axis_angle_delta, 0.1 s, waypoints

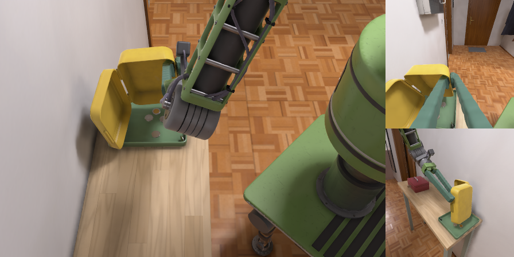R 494 348 1024, 70 -51 -50, -55 -83 9, 2. Camera 9 771 1630, 43 -42 -80, -71 -71 0

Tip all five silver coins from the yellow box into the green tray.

position: 0.0 0.0 0.0; rotation: 0.76 -0.65 0.05 0.4; gripper: 0.0
